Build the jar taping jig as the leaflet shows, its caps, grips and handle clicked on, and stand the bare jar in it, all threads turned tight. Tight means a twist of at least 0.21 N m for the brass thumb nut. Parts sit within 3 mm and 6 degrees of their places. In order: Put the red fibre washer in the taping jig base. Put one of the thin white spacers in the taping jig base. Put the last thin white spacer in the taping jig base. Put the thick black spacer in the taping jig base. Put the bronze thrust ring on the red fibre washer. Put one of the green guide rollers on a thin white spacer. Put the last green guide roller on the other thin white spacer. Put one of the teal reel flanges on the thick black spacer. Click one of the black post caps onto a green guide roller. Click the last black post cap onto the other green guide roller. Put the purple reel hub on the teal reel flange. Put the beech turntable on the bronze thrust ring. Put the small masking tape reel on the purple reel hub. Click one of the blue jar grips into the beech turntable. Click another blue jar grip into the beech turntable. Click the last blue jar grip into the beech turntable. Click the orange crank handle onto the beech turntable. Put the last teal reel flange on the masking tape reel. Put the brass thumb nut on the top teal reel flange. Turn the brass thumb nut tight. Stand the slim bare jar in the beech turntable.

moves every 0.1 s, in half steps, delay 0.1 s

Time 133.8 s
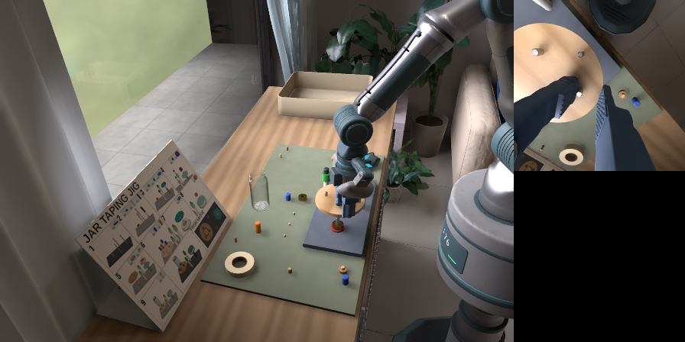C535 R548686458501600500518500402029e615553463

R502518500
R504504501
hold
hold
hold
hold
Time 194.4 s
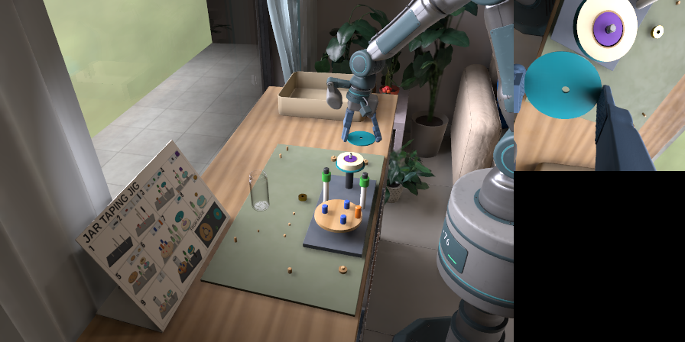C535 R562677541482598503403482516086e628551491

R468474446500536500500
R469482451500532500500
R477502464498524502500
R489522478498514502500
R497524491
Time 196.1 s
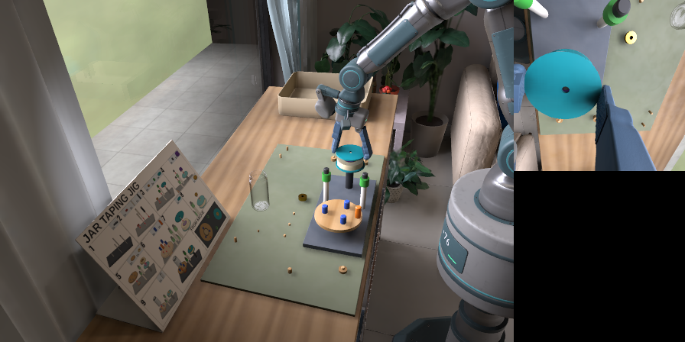C535 R552679528484598508413482547086e624552486

R502516498
R500516498
hold
R502500498
hold
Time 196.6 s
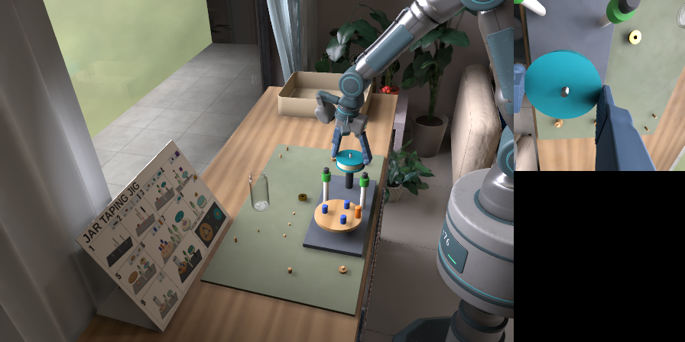C535 R552683528484598508413482547086e622553487

hold
R502498498500500500510
hold
hold
hold
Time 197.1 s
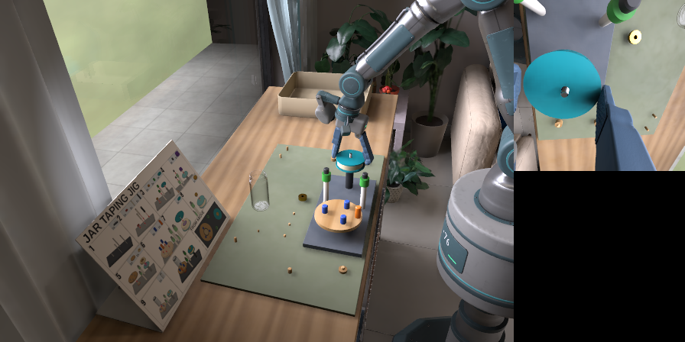C535 R552683528484598508413482547090e622553487

R502494498
R500476498
R498452500500500500460
R498422498500498500460
R499408496500492500460
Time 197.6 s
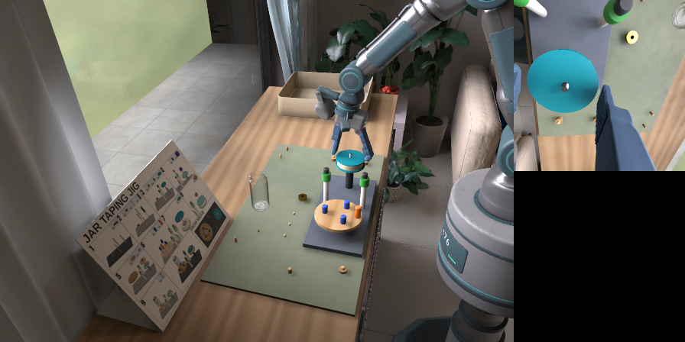C535 R552676528484598508413482547086e627550484

R488426488500470498461
R475460480500448498500
R465496476500436498500
R466516474500432498500
R468528475500432498500
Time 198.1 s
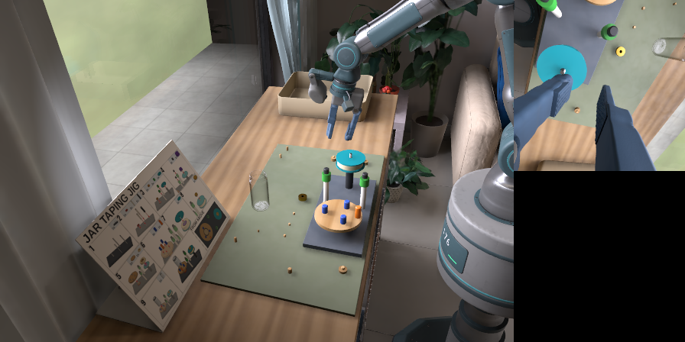C535 R546664524484599502402483509037e626550483

R468532475500432500500
R468534475502432500500
R470534475502432500500
R468534475500434500500
R468534475500434500500
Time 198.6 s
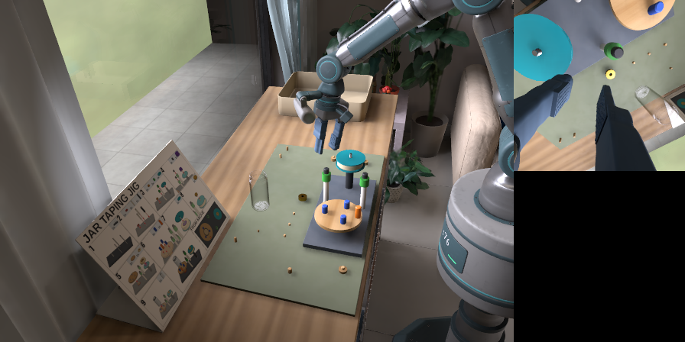C535 R536674518487599493416485448037e614556487

R470534475500432500500
R470536475500432498500
R469546477502432498500
R469560477502434500500
R475574480500448500500
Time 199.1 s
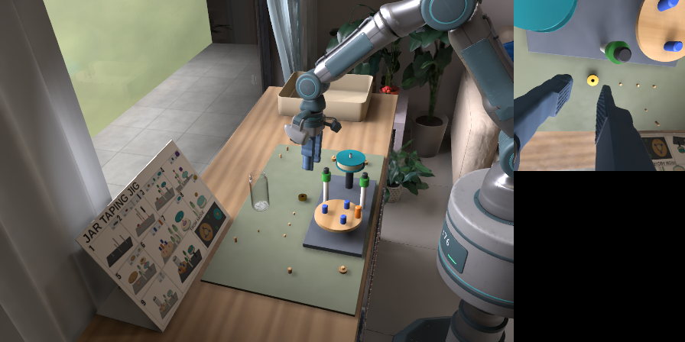C535 R527686512495599488463487408037e599565490

R484584487500464500500
R493576493500480500500
R501560496
R503536496
R502518498
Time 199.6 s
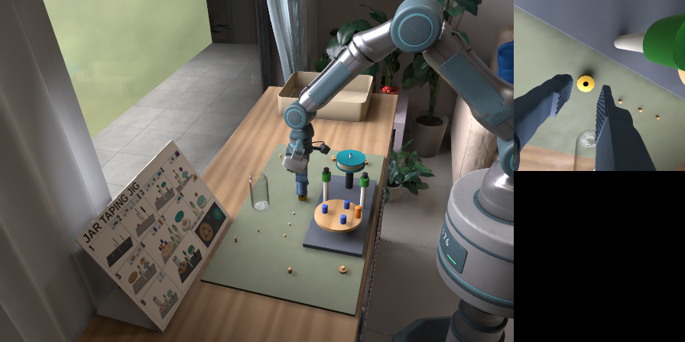C535 R524706509499599487486487402037e589575492

hold
R502500498
hold
hold
R502508500
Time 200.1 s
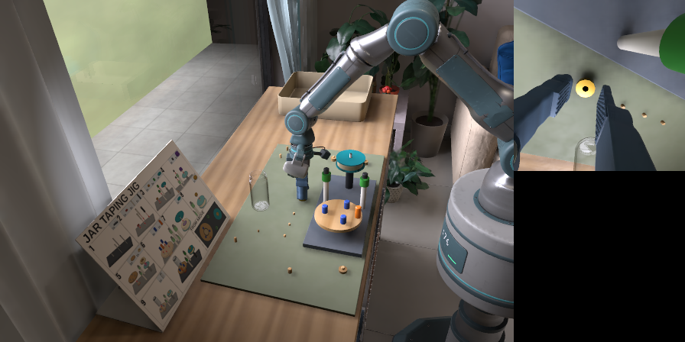C535 R524707509498599487485487402037e588576493

R502520500
R502522502
R501514504500500502478
R504506503
hold
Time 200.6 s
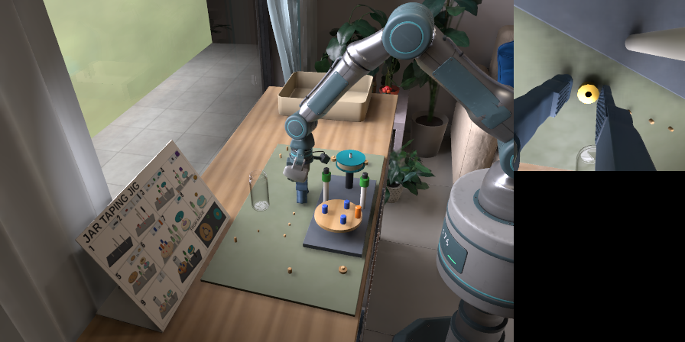C535 R524712510498599486486486402036e586578494

R502498498
hold
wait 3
R502494498
R502482498
R502466498
